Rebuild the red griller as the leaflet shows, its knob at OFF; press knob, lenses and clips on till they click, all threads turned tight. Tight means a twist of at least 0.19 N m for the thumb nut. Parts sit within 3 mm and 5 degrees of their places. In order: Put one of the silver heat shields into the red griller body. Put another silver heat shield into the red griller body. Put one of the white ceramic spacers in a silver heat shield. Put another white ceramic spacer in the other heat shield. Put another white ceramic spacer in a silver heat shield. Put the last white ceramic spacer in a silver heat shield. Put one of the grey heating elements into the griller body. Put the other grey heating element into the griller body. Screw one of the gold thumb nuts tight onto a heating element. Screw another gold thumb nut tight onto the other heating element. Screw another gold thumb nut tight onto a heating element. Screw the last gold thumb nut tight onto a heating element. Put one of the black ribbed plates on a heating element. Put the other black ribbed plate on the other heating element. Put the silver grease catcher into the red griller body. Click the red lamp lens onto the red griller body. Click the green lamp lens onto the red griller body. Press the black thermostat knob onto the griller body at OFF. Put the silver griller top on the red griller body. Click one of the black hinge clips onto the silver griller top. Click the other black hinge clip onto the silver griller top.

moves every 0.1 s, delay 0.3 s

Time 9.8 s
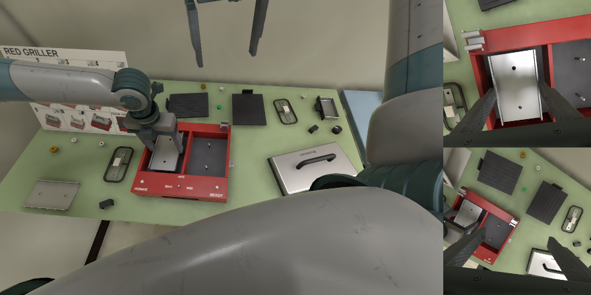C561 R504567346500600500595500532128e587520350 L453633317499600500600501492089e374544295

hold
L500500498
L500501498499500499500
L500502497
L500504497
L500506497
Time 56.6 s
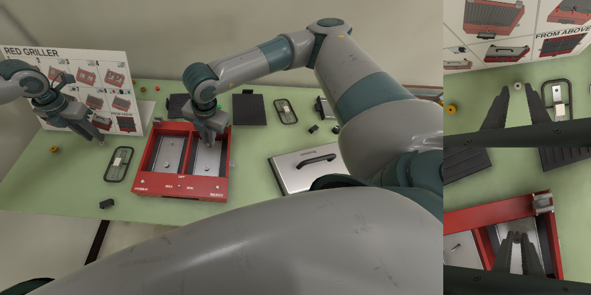C561 R490636325500600500590500457016e568564357 L385636330500600500600500492033e345546257

R501506499
R501506499
R501506499
R501506499
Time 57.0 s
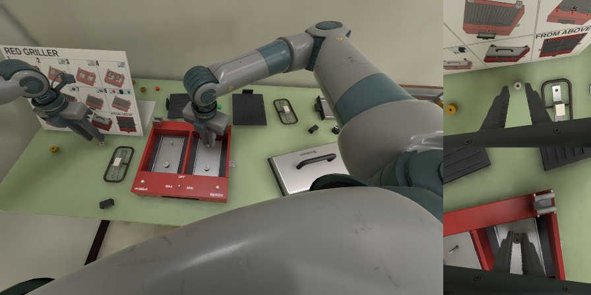C561 R490638325500600500590500457016e568566356 L385636330500600500600500492033e345546257

R501505499
R501505500
R501504500
R501503499
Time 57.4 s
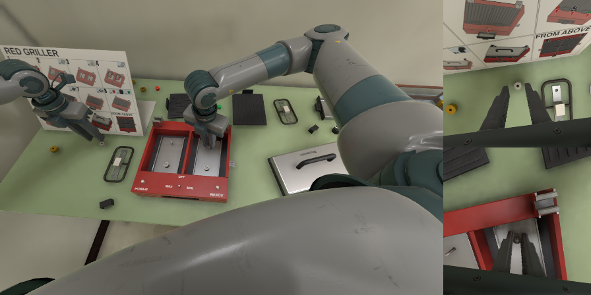C561 R490640325500600500590500457016e568568356 L384636330500600500600500492033e345546257

R501501499
hold
hold
R501499500500500500511 L502506499
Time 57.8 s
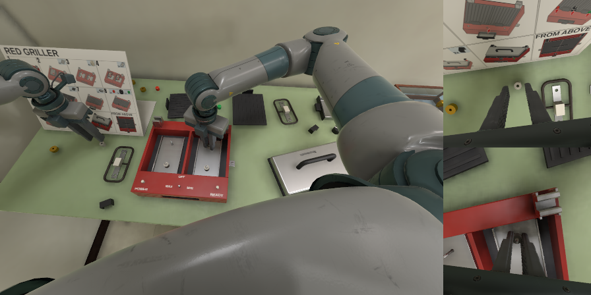C561 R490642325500600500590500457016e568569356 L385636330500600500600500492033e345546257

L502512498
L502518498
R501498499 L501519498500500500500
R501488499 L502518498
R501474499e501481504 L501514499
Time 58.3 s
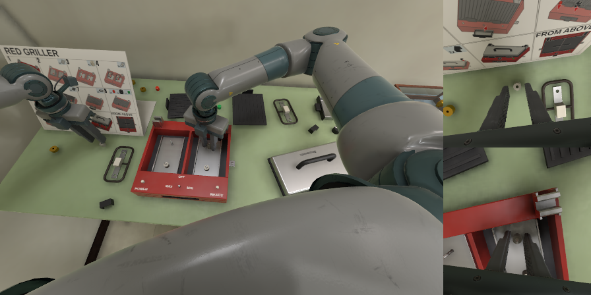C561 R490642325500600500590500457027e568569356 L385639329500600500600500492033e346547258

R501456499e499469505
R502444500e501463505 L501502499500500500476
R508440503500498500500e509461503
R516445508499497500500e520464500 L501499499
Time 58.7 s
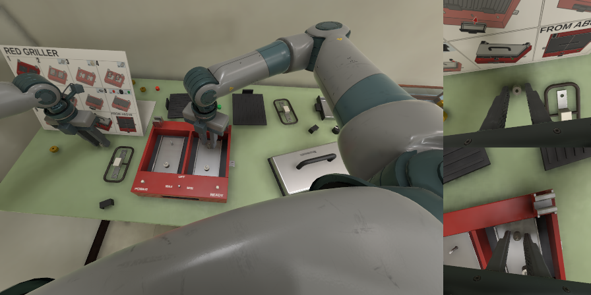C561 R490636325500600500590500457027e568566356 L385646329500600500600500492033e346550258

R530462516499494500500e536475495
R540481522500492500500e548487491
R533494517500493500500 L502499500500500500493
R518499508
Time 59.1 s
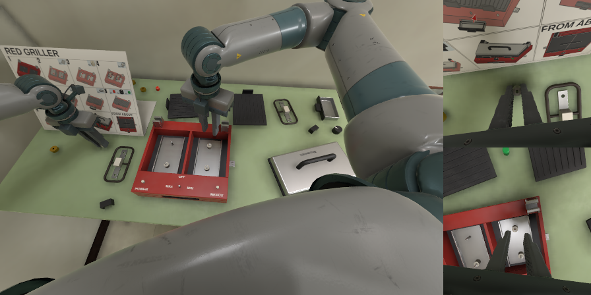C561 R493616327500600500591500459027e571552357 L385646329500600500600500492016e346551259

hold
R500499500500500499500
R500499499
hold
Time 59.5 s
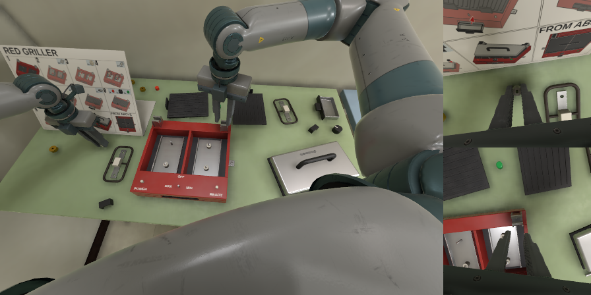C561 R502613332499600500594501466027e584548355 L385646329500600499600500492016e345551258

hold
R521505511500496500503 L505491499e502492505
R540511522500492500500 L510482499e502488506
R555515530500489500500 L525473499
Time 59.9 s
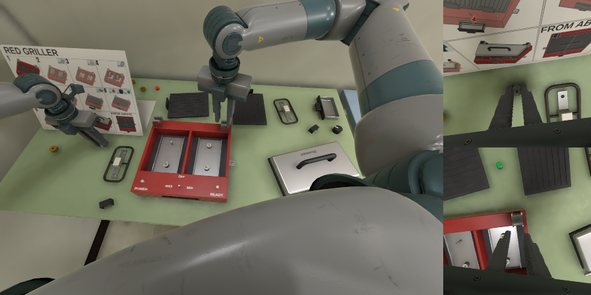C561 R503613333500600500594500466027e585548355 L385646329500600500600500492016e346551259

R558515532500488501500 L541470498
R558515532500488500500 L552473498
R557515532501488500503 L556476498
R556515531501488500500 L558480498
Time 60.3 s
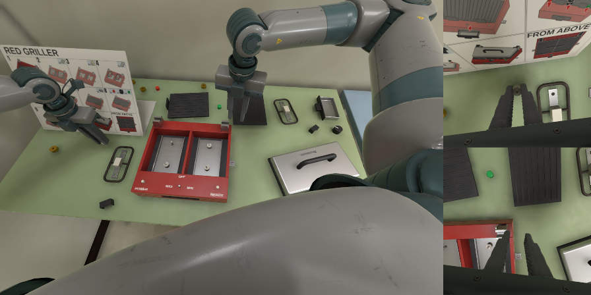C561 R516617340500600499597500475030e598550350 L390640329500600500600500492016e346547259

R556515532501488500500e543501469 L559480498e523490536
R556515531500488499500 L560480498e527487538
R556515531501488499500 L560480498
R555515531501488500500 L559481497500500500500
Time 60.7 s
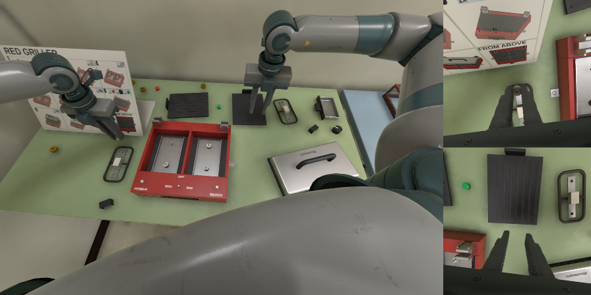C561 R537623352499600499600501490033e619553338 L410631329500600500600500492016e351544268

R553514530501489500503 L558481497
R548515527501490499500 L556484498
R541516523501491499500 L552490498
R528515515501494499500 L543501498e529499527
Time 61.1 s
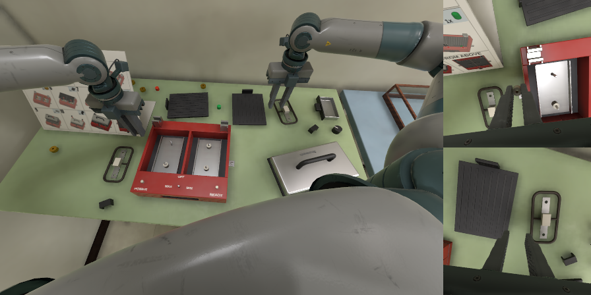C561 R557629364499600499600501506033e632554327 L432624328499600500600501492016e361539282

R516513508501496500500 L532513498
R506508503 L519523498
L508527498
L502524498
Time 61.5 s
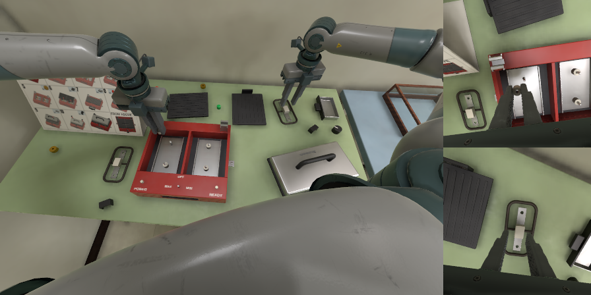C561 R570635372500600499599501516036e637555321 L450622328499600500600501492016e372537294

L500519498
L500511499
hold
hold
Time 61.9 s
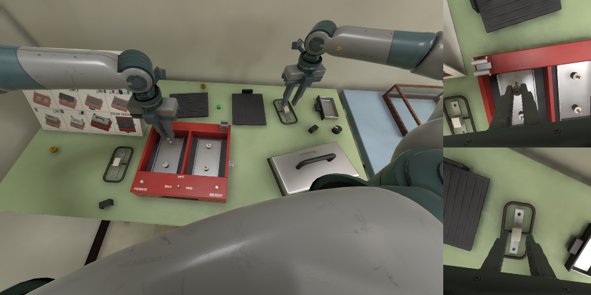C561 R572637373500600500599501517036e638555320 L453631328499600500600501492016e377542298

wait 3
R498498498 L498499499
R497498498
L498499499
hold
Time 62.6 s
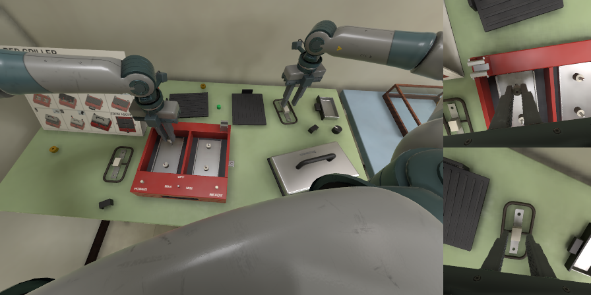C561 R572637373500600500599500517036e638555320 L453634328499600500600501492016e377545298

hold
hold
hold
L499500498
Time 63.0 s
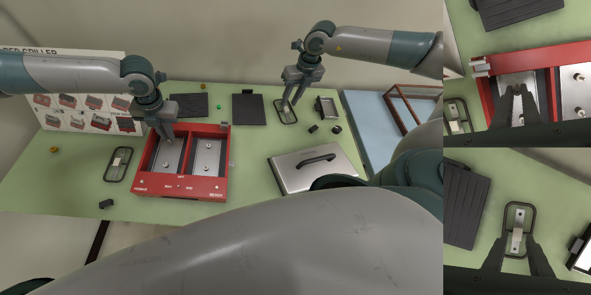C561 R571637373500600500599500517036e638555320 L453633328499600500600501492016e377545298

L500502497
L500504497
L500505498
L499506499
L499506499
L500506498
L500506498
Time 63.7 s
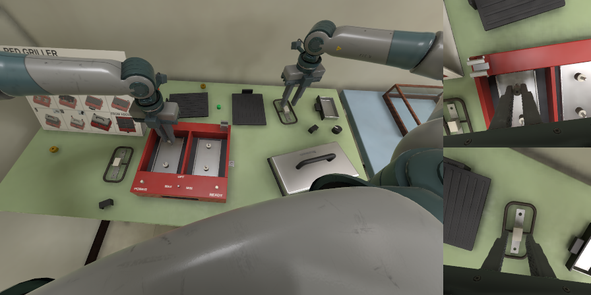C561 R571637373500600500599500517036e638555320 L453635328499600500600501492016e377545298

L500506499
L499506499
L499506499
L499506499
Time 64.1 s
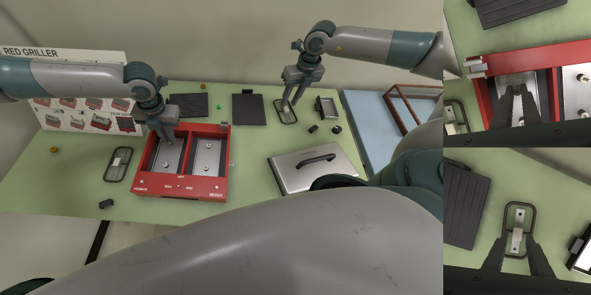C561 R571637373500600500599500517036e638555320 L453637327499600500600501492016e377547298

L499506499
L499505499
L499505499
hold
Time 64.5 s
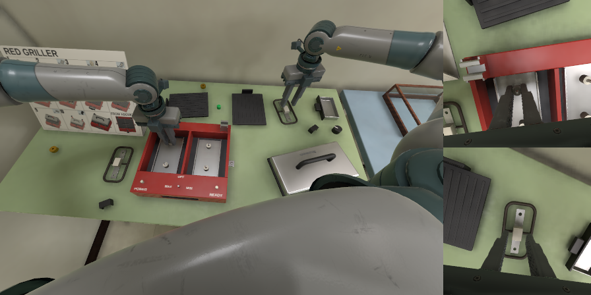C561 R571637373500600500599500517036e638555320 L453640328499600500600501492016e377549298

hold
L500500499
hold
hold
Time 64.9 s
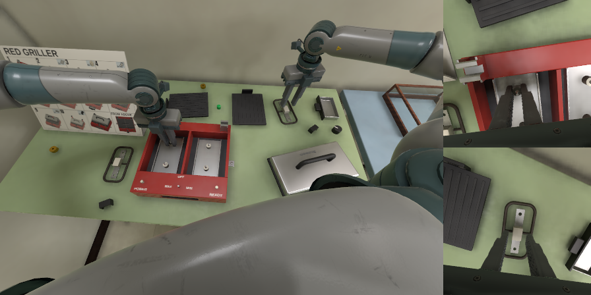C561 R571637373500600500599500517036e637555320 L453642328499600500600501492016e377550298

R500508498 L499500499501500500511
R500517498500500499500
R500521498
R500518499 L500497498
R500511499 L499488498
R500504498500500500476 L496477497
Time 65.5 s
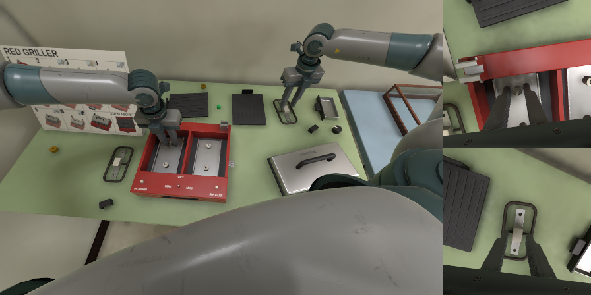C561 R571639372500600500599500517036e637556321 L453642328499600500600501492027e377551298

L485468493e487477489
L472465488500500500503e475474478
Re498497503 L457471483e463479466
L451481480e460488460
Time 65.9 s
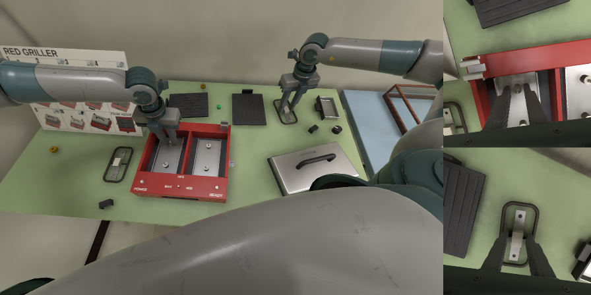C561 R571645372500600500599500517025e637558321 L453638327499600501600501492027e376548297

L463490485e471494470
R499499499 L482496491
L496499497
hold
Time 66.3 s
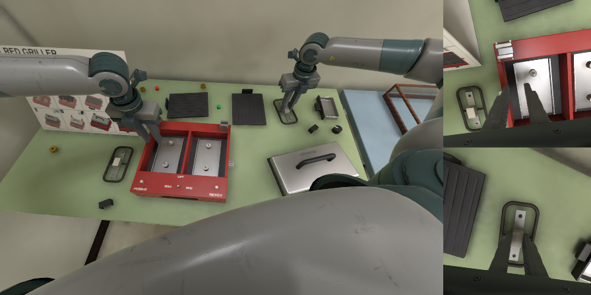C561 R571645372500600500599500517022e636557321 L440628323500600501600500492030e365540287

hold
hold
hold
R499487499 L478496491500500499503
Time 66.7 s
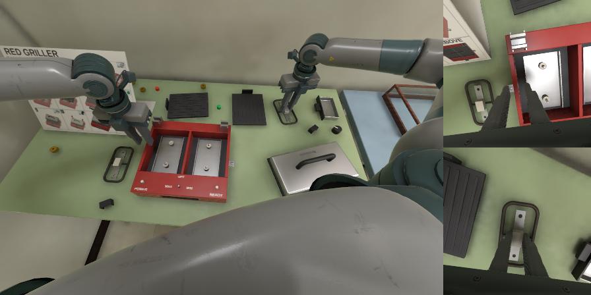C561 R571645372500600499599500517022e636557322 L435628321499600501600501492030e362540283

R499474498 L457494483500500499505
R495456496 L443493477
R490446491500501500500 L442495476e468497447
R479449484500502500500 L449501480
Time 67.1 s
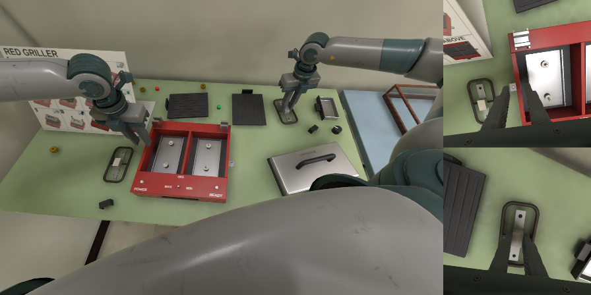C562 R571643372500600499599500517021e636557321 L431627319500600500600500492035e360540281

R468460477500503500500e490489512 L458509484
R456473470500504500500 L471518489
R450483465499504500500 L482525493
R447488462499504500500 L492525496
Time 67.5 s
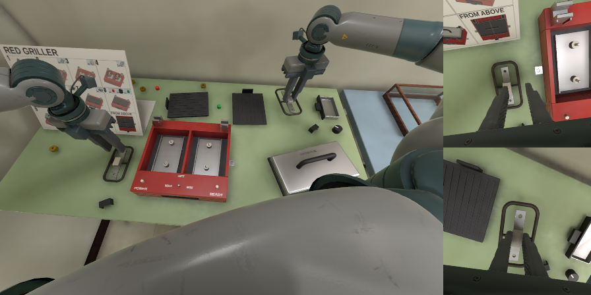C561 R567625369500600500599500515021e638552321 L412625312501600501600499492035e347539262

R447489462500504500500 L498520498
R447490462500504500500e463498532 L500511499
R447490461500505501500e459498532
R447490461499505501500e453495533 L500500499
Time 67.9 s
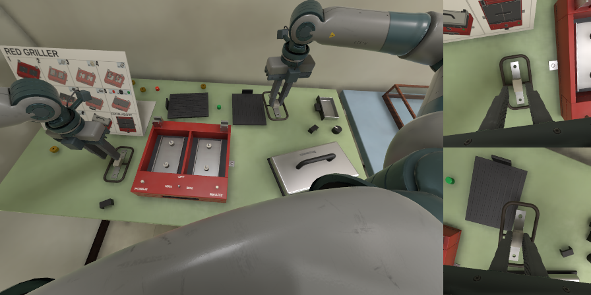C561 R549620357501600500600499510021e631551328 L406635310501600500600499492035e344544255

R447490461499504501500
R448491462499504500500
R448491462500504500500
R447490462500504501500
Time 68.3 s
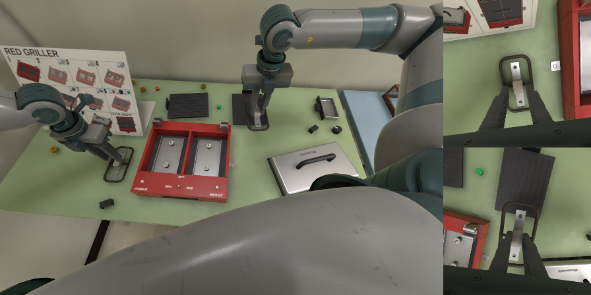C561 R529616343500600500600500504021e616550340 L406637310500600500600500492035e344545255

R447490462500504501500e432495525
R449492462500505501500e431495520
R452496464500504501500e432497514
R458505468499504501500e440503510
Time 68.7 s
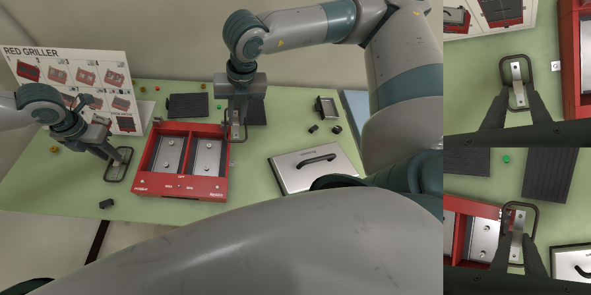C561 R510613330501600501600499499021e594549351 L406637310500600500600500492035e344545255

R465514474
R477523482499502501500
R487529490
R496533495
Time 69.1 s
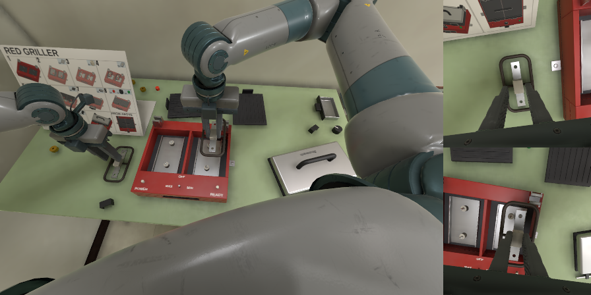C561 R493613318500600500600500493021e570547358 L406637310500600500600500492035e345545255

R500532498
R501527499501500500500
R501520499
R501511499
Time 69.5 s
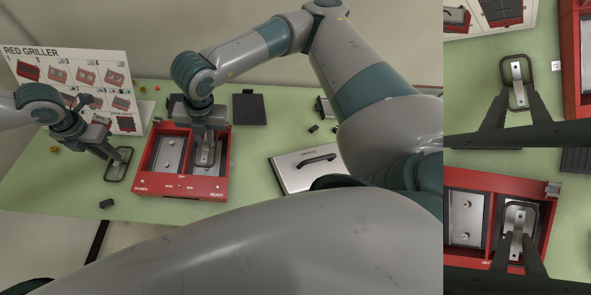C561 R488624314500600500600500492021e560555358 L406636310500600500600500492035e345545255

hold
hold
hold
R501499499
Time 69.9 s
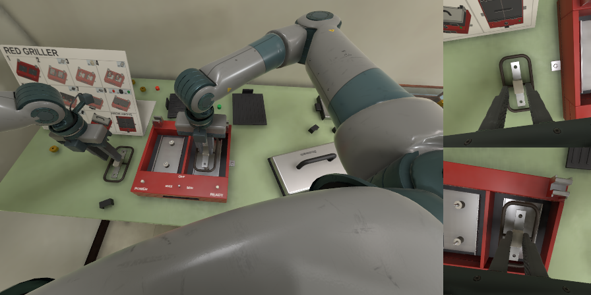C561 R488631314500600501600500492021e560561358 L406636310500600500600500492035e345545255

hold
R502499499 L502499500
R503500499 L503499500
hold
R502499500
hold
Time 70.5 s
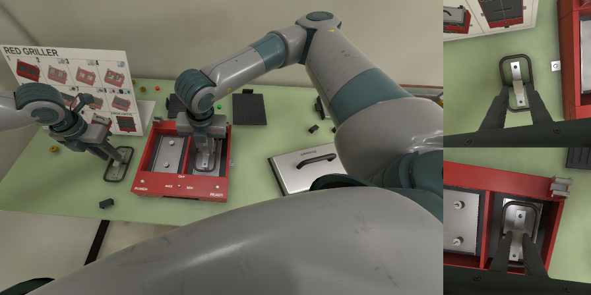C561 R488631314500600501600500492021e560561358 L406636310500600500600500492035e345545255

hold
R501499499
R501499499499500500500
R502500498
R502501499498500500500
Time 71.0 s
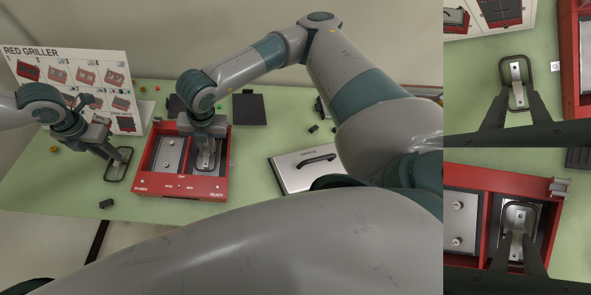C561 R489631314500600501600500492021e561562357 L406636310500600500600500492035e345545256

R502503499
R501504499498500501500
R501505499
R501505499
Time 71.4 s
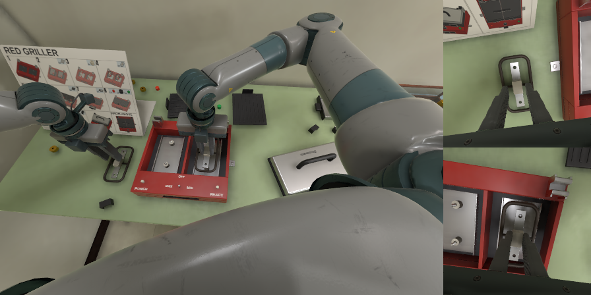C561 R489632314500600499600500492021e561562357 L406636310500600500600500492035e345545256

R501505499
R501505499
R501505499
R501505499
